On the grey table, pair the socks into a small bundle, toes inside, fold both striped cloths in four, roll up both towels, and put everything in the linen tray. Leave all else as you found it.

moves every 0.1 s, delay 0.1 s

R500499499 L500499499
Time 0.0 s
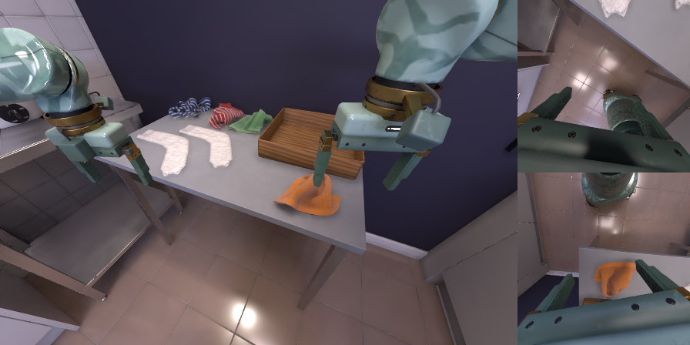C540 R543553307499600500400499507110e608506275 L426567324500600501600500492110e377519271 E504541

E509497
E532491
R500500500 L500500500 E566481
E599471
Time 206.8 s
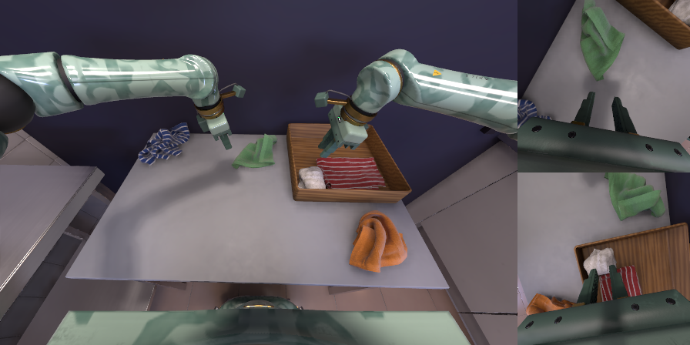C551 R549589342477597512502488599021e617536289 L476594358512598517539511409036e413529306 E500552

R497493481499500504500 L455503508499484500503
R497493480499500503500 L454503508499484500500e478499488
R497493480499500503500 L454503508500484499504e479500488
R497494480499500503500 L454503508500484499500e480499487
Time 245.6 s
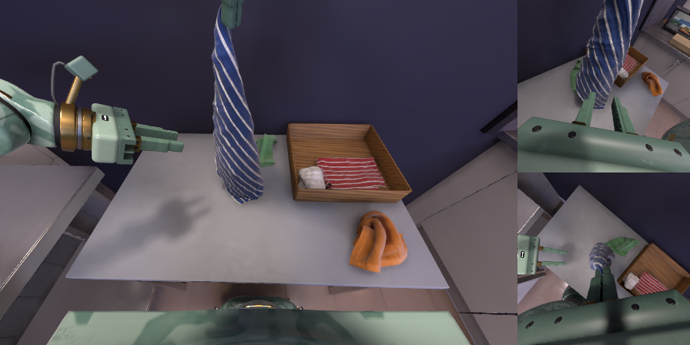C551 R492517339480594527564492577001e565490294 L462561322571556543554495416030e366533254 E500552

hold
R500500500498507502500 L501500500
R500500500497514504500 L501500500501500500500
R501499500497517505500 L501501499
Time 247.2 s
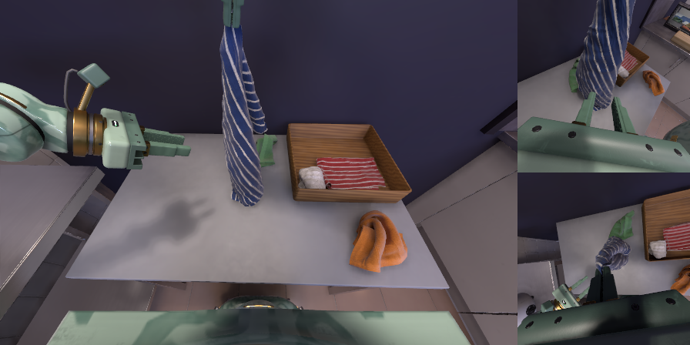C551 R492517340481594527598519505001e564491295 L465564321570557543554497416030e367532256 E500552

R501500501497517505500 L504501498
R500500501497517505500 L503501498
R500499500497516504500 L503502499
R500499500496516504500 L503502499
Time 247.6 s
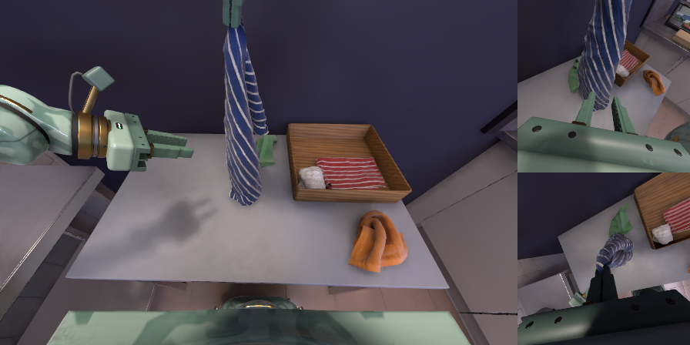C551 R492517341481594528594526480001e564491295 L466564321569557544554498416030e367532257 E500552

R500499500496517505500 L503501498500500501500
R500500500497517505500 L503501498
R500500500497517505500 L503501499
R500500500497517504500 L503502499
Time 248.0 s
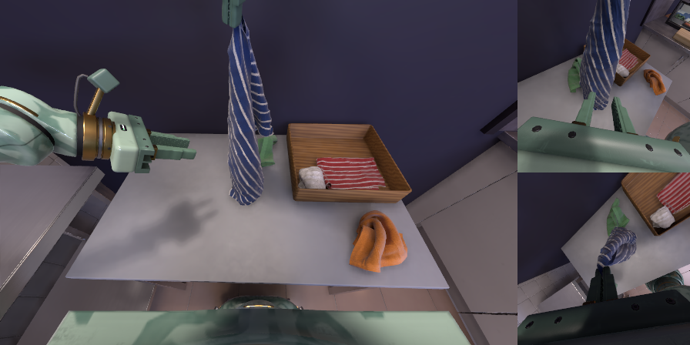C551 R492517341481594528585530456001e563491296 L467565320569558544554499416030e368532258 E500552

R500499501497517504500 L502501498
R500499501497517505500 L502501498
R500499500496517505500 L502501499500499501500
R501499500496517505500 L503501499
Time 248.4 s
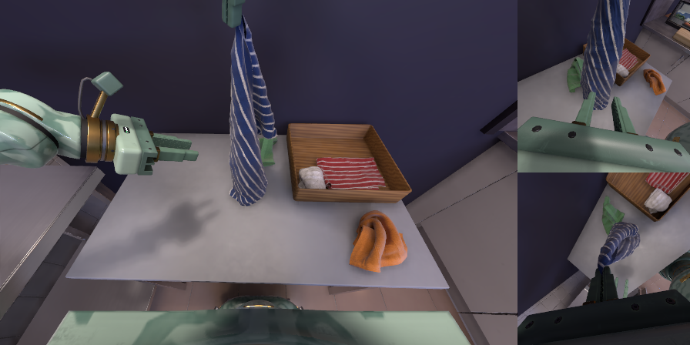C551 R492517342481594527569533435001e563492296 L468566320569558544555499416030e368532259 E500552

R501499500497517504500 L502500499501500501500
R501500500497517504500 L502501499
R500500499497516504500
R500500499498510503500 L501500499
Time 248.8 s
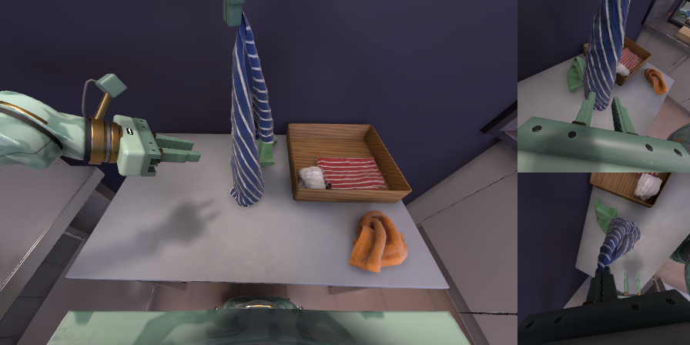C551 R492517342482595527548532418001e562492296 L469566320568559544555500416030e368532260 E500552

hold
R500499500
hold
hold
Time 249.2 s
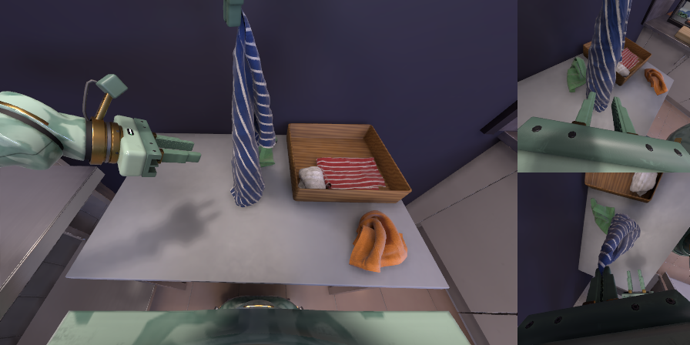C551 R492517342482595527543532415001e562492296 L469566320568559544555500416030e368532261 E500552

hold
hold
hold
hold
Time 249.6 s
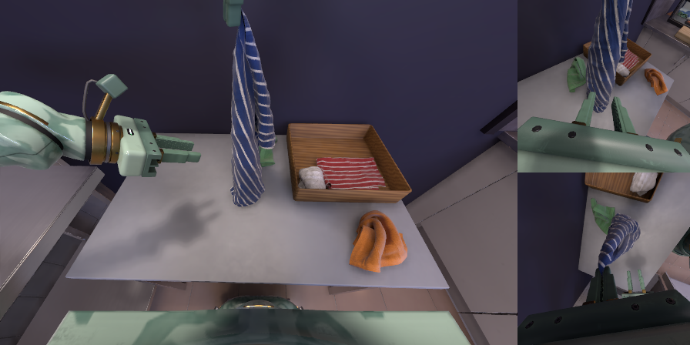C551 R492517342482595527543532416001e562492296 L469566320568559544555500416030e368532260 E500552

hold
hold
hold
hold
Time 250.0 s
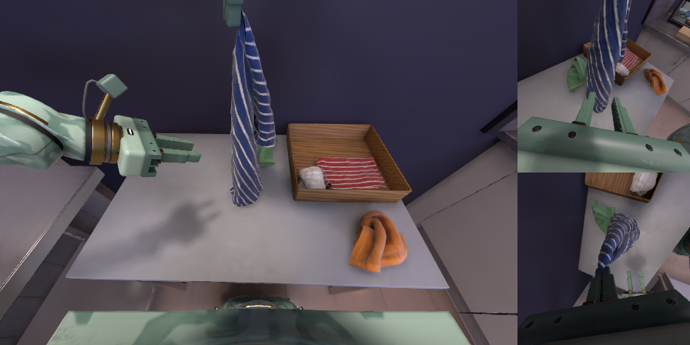C551 R492517342482595527543532416001e562492296 L469566320568559544555500416030e368532260 E500552

hold
hold
hold
hold
